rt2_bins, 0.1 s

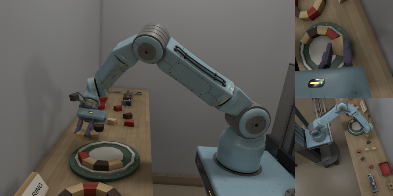R 631 -18 945, 17 74 -65, 98 -22 0, 27. Camera 426 729 1315, -3 -96 -29, -100 1 8

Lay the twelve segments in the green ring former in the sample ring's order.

0 126 133 126 128 128 140 191
